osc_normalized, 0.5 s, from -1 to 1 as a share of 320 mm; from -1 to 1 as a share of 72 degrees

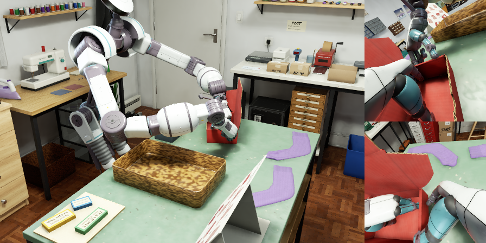R 741 -156 64, -44 63 -63, 86 10 -50, 57, tips 23 4 153, 20 109 155, 8 54 93. L 730 -68 25, 7 -9 -99, -62 78 -12, 84, tips 20 16 151, 21 -122 155, 9 -54 93. Base. Camera 1055 -1731 843, -29 87 -41, 95 32 0

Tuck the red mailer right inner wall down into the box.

[0.001, 0.000, -0.034, 0.000, 0.000, 0.000, 0.22, -0.007, 0.008, -0.002, 0.003, 0.000, -0.002, 0.000, 0.000, 0.000, 0.000, 0.000, 0.000, 0.000, 0.000, 0.000, -0.15, 0.003, -0.010, 0.002, 0.005, -0.015, -0.013, 0.000, 0.000, 0.000, 0.000, 0.000, 0.000]
